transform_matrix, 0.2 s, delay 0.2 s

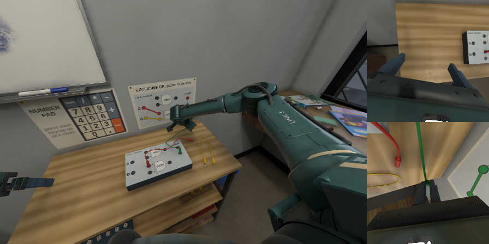R 620 -294 859, 43 -53 -73, 90 36 26, 11. L 431 296 960, 48 -13 -87, -27 -96 0, 110. Base. Camera 110 -34 1288, 75 -32 -58, -39 -92 0
right matrix: -0.126 0.895 0.427 0.620 0.768 0.361 -0.530 -0.294 -0.628 0.261 -0.733 0.859; gripper: 0.011
left matrix: 0.836 -0.267 0.479 0.431 -0.233 -0.964 -0.130 0.296 0.496 -0.003 -0.868 0.960; gripper: 0.110
base: 0.000 0.000 0.000

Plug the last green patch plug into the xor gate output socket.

right matrix: 0.195 0.843 0.501 0.586 0.905 0.043 -0.424 -0.263 -0.379 0.536 -0.754 0.895; gripper: 0.000
left matrix: 0.836 -0.267 0.479 0.431 -0.233 -0.964 -0.129 0.296 0.496 -0.003 -0.868 0.960
